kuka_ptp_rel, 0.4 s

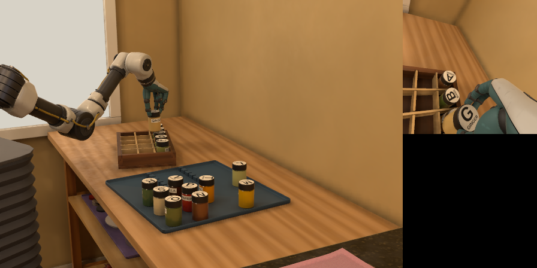R joints 60 -8 77 -2 -93 -6, 678 -158 170, 0 1 -100, 98 17 0, 39, tips 16 21 124, 23 75 125, 6 75 125, -10 43 56, -22 42 51. Torso joints 252. Base. Camera -825 -1543 637, 76 59 -26, 61 -79 -1

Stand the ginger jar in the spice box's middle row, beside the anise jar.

PTP_REL {A1 -0.19, A2 0.38, A3 0.56, A4 0.49, A5 -0.27, A6 -0.02}
GRIP(24.0)
SET_thumb({thumb_x 0.3, thumb_y 3.2, thumb_z -1.1})
SET_base({forward 42.0, left 80.4, turn_left -0.14})
